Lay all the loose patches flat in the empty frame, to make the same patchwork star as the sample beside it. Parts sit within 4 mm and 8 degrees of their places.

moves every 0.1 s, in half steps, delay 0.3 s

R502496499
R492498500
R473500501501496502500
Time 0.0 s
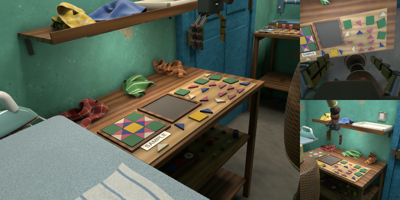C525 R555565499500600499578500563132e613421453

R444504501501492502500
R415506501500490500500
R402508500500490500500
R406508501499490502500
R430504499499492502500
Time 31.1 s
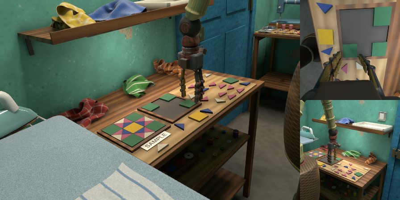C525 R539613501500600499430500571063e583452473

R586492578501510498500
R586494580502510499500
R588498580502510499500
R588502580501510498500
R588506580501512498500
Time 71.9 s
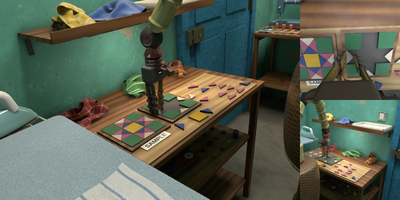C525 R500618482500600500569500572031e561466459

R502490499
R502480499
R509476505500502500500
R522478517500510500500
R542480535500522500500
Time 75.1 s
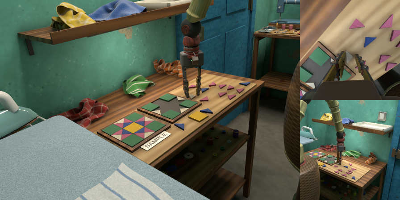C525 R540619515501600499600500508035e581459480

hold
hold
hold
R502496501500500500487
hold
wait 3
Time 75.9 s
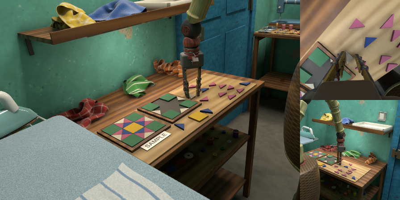C525 R540619515501600499600499508035e581460481

hold
hold
hold
R502492499502500501494
R502482499
R493472496499506502500
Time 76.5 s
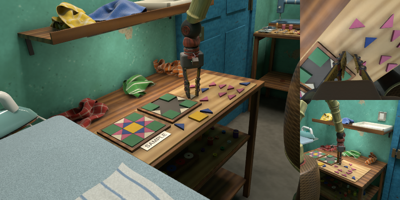C525 R540620515501600499600499508026e581460481

R477466494499516502500
R451466489498532499500
R420470482498550499500
R403478477500560500500
R399488476500564500500
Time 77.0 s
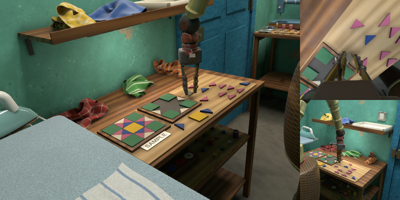C525 R534613514500600500600500495026e581457477

R405498478501562502500
R414504480502556507500
R434504484504544509500
R460502489504530507500
R481500493503516505500
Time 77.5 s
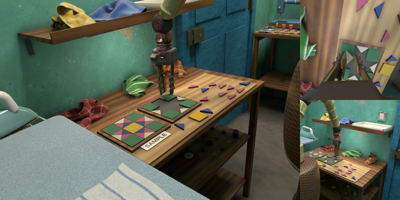C525 R507612508500600501581500442026e568464472

R495498496
hold
hold
hold
hold
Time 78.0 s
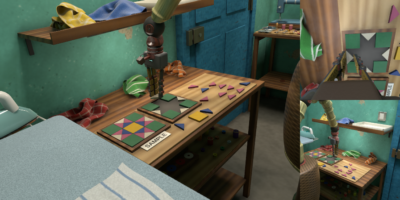C525 R501613506497600503572504431026e566466470

R504506501498500499500
R503514503497498497500
R501516502497498497500
R500514500497500497500
R502510499
R502506501
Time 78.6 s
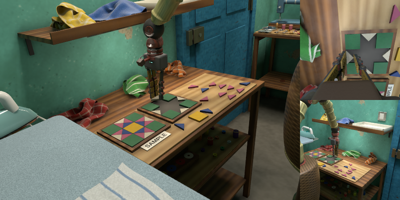C525 R501616507499600501573501431026e564469471

R501500502500500500500
hold
R501496502
hold
hold
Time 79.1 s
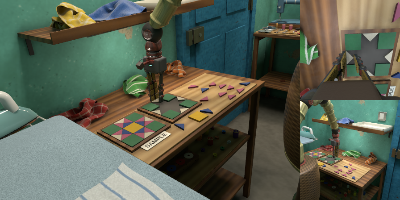C525 R501618507500600500572500431026e563471472

hold
hold
R502496499500500500510
R502496499500500500509
hold
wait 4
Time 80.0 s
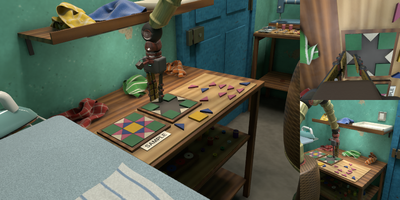C525 R500618507500600500572499431030e563471472

hold
R502490501501500502500
R504480499503500503500
R513474499
R530476498498502499500
R557480497497504497500
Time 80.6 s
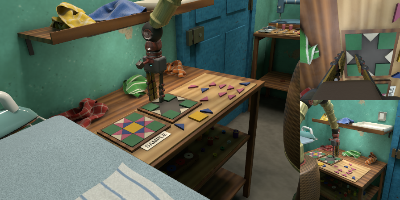C525 R501617507499600501572501431035e564469472

R586482497499504498500
R603484495498504499500
R610486493500504500500
R610492493501506498500
R607500495501506498500
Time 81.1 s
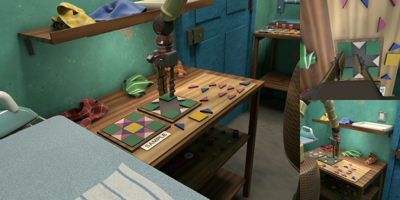C525 R518612506500600500570500429035e573459472

R601506495499506498500
R593508495
R576506496500504500500
R551504497
R527502499
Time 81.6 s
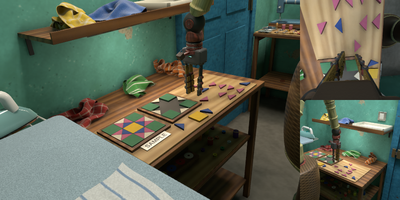C525 R545612504500600500567500426035e586451473

R511500499
hold
hold
hold
hold
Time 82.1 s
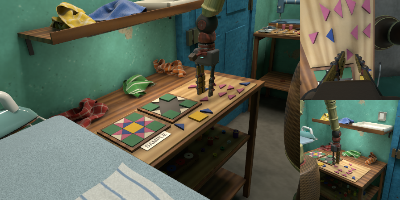C525 R552614504500600500566500425035e589450474

R502506499
R502516499
R502520501
R502518501
R502514501500500500500
R502506501
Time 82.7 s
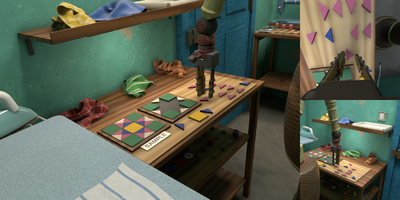C525 R552617504500600500566500425035e587453475

R502500499
R504498499
hold
hold
hold
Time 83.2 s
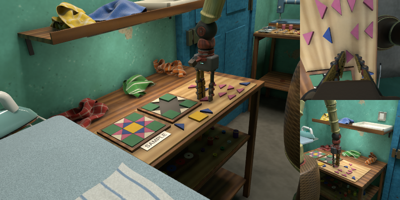C525 R553619504500600500566500425035e586454476

R502498501500500500487
hold
R502496499
hold
hold
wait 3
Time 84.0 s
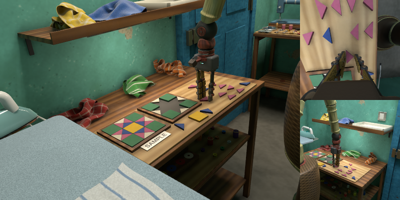C525 R553619504501600500566499425027e586454476

R502492501500500500494
R502482501
R492472500
R473466501500498500500
R439466502500496500500
R405472505500492500500
